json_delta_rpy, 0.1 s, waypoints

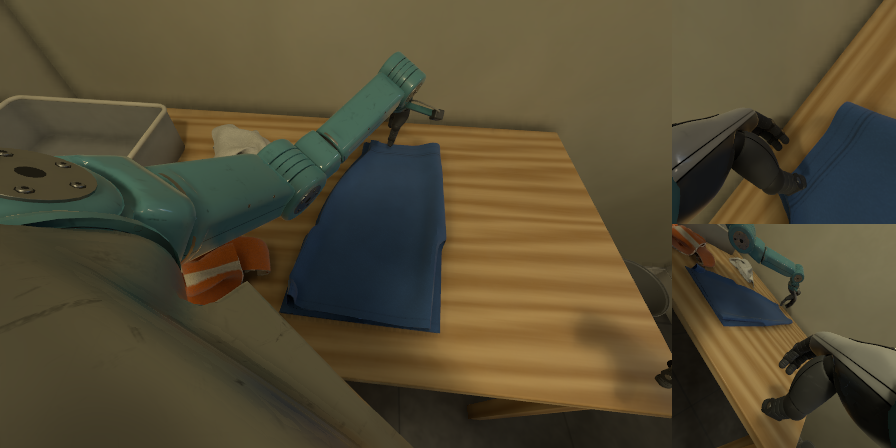R 415 -221 152, 9 13 -99, 55 82 16, 52, tips 15 13 124, 21 80 125, 4 80 125. L 690 365 56, 0 8 -100, -89 -46 -3, 52, tips 15 -14 125, 21 -81 125, 4 -80 125. Base. Head 43 55. Camera 139 49 526, 42 40 -81, 68 -73 0

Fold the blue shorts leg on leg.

{"right": {"position": {"x": 5.7, "y": -64.1, "z": 0.1}, "rotation": {"roll": 0.5, "pitch": -0.3, "yaw": -7.3}, "thumb": {"thumb_x": 0.1, "thumb_y": -0.3, "thumb_z": 0.0}, "index": {"index_x": 0.0, "index_y": 0.2, "index_z": 0.0}, "middle": {"middle_x": 0.0, "middle_y": 0.1, "middle_z": 0.0}}, "left": {"position": {"x": 7.7, "y": -7.3, "z": -12.2}, "rotation": {"roll": -4.3, "pitch": 0.8, "yaw": 7.3}, "thumb": {"thumb_x": 0.2, "thumb_y": 0.3, "thumb_z": 0.0}, "index": {"index_x": 0.0, "index_y": 0.3, "index_z": 0.8}, "middle": {"middle_x": 0.0, "middle_y": -0.1, "middle_z": 0.0}}, "base": {"forward": -0.4, "left": 0.5, "turn_left": 0.0}, "head": {"pan": -0.6, "tilt": 0.1}}
